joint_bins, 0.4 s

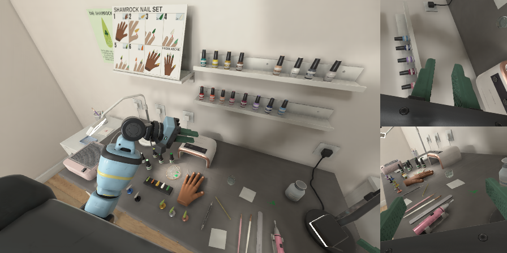R joints -16 47 11 92 -36 61 -102, 345 -383 162, 57 82 -7, 82 -57 -9, 110. L joints 32 16 -1 118 63 -81 52, 490 147 335, 51 -76 -40, -8 42 -91, 24. Torso joints 505. Base. Head 19 38. Camera 112 28 693, 75 26 -61, 32 -95 0

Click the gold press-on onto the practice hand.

128 128 128 128 128 128 128 255 119 161 116 137 125 134 24 57 128 128 128 128 128 128
